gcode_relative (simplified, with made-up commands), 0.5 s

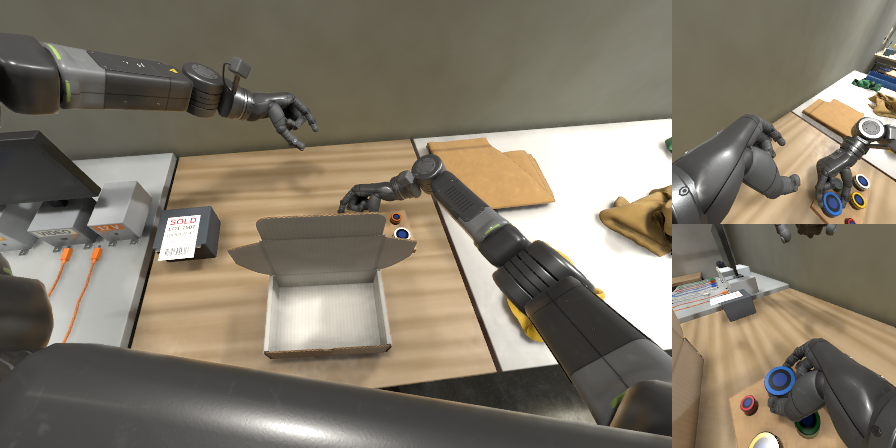R 464 31 840, -58 38 -72, 54 84 1, 28, tips 16 17 124, 15 76 125, 7 45 63, -10 43 56, -22 42 51. L 561 148 1020, -20 -68 -71, -96 28 0, 32, tips 15 -14 124, 14 -79 126, 6 -43 74, -10 -40 66, -21 -39 60. Base. Head 8 57. Camera 64 11 1447, 54 8 -84, 14 -99 0

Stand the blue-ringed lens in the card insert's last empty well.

T1 G91 G1 X-6.1 Y-36.1 Z0.1 A0.1 B0.0 C0.5 S12.9
T1 M100 (thumb) -1.5 -0.4 0.2
T2 G91 G1 X-0.1 Y0.3 Z0.0 A0.0 B0.0 C0.0 S32.4
